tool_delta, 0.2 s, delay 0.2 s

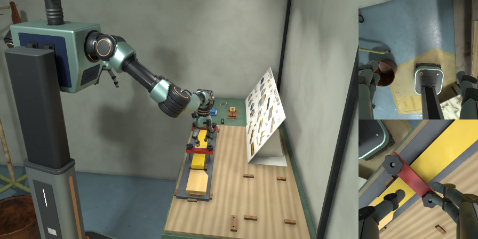R 112 799 1452, 0 100 0, 76 0 65, 43, tips 0 -31 145, 12 30 147, -12 30 147. L -443 668 1944, 0 100 0, 92 0 -40, 126, tips 0 75 145, 12 -74 147, -12 -74 147. Base. Camera 936, 0 42 91, 100 0 0

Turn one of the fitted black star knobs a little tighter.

R478518504500499402499t500500500i500499500m500500500 L500500500 B500500500
